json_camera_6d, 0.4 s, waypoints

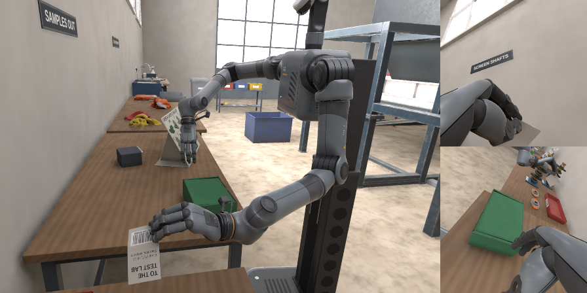R -121 38 1235, 5 90 43, -2 43 -90, 82, tips 17 -3 124, 28 96 125, 6 96 125, -17 97 121. L -139 178 608, -95 31 0, 21 63 75, 0, tips 17 -42 122, 24 -53 124, 6 -53 124, -13 -51 120. Base. Camera 563, 4 -95 -30
{"right": {"position": [-0.121, 0.038, 1.235], "rotation": [0.999, -0.035, -0.037, -0.019, 0.430, -0.903], "gripper": 0.082, "thumb": [0.017, -0.003, 0.124], "index": [0.028, 0.096, 0.125], "middle": [0.006, 0.096, 0.125], "ring": [-0.017, 0.097, 0.121]}, "left": {"position": [-0.139, 0.178, 0.608], "rotation": [-0.231, -0.713, 0.663, 0.210, 0.629, 0.749], "gripper": 0.000, "thumb": [0.017, -0.042, 0.122], "index": [0.024, -0.053, 0.124], "middle": [0.006, -0.053, 0.124], "ring": [-0.013, -0.051, 0.120]}, "base": [0.000, 0.000, 0.000]}

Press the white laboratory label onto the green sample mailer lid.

{"right": {"position": [-0.121, 0.037, 1.236], "rotation": [0.999, -0.035, -0.038, -0.019, 0.428, -0.903], "gripper": 0.082, "thumb": [0.017, -0.003, 0.124], "index": [0.028, 0.097, 0.125], "middle": [0.006, 0.096, 0.125], "ring": [-0.017, 0.097, 0.121]}, "left": {"position": [-0.140, 0.177, 0.609], "rotation": [-0.231, -0.712, 0.663, 0.209, 0.629, 0.749], "gripper": 0.000, "thumb": [0.021, -0.060, 0.114], "index": [0.023, -0.039, 0.117], "middle": [0.006, -0.048, 0.121], "ring": [-0.013, -0.049, 0.119]}, "base": [-0.013, -0.001, 0.124]}
